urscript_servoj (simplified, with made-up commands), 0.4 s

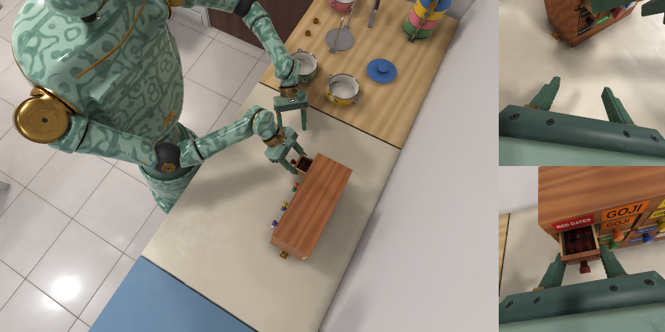R joints 46 -16 -52 62 11 -87 82, 586 92 137, 72 -1 -69, 0 -100 1, 56. L joints 29 50 -44 99 83 -49 -12, 504 219 88, 46 -54 -71, -77 -64 0, 72. Torso joints 387. Base. Camera 656 -298 1090, -20 30 -93, 86 51 -2
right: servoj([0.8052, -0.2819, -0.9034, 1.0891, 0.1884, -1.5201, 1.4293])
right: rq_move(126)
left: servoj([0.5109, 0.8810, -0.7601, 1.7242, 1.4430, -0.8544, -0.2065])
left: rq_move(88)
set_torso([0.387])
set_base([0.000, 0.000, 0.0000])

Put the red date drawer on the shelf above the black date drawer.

right: servoj([0.8757, -0.2847, -0.9262, 0.9878, 0.2161, -1.4393, 1.4310])
right: rq_move(98)
left: servoj([0.5106, 0.8813, -0.7600, 1.7243, 1.4439, -0.8540, -0.2074])
